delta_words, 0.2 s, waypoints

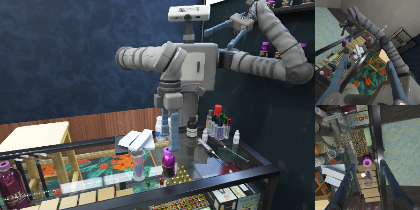R 33 314 524, 0 100 0, 25 0 -97, 82. L 264 23 867, -81 48 -35, -55 -39 74, 124. Camera 1355, -1 35 94, 100 2 0

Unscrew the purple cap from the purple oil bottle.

R down 30 ccw 1 tipright 1 close 24 L right 0
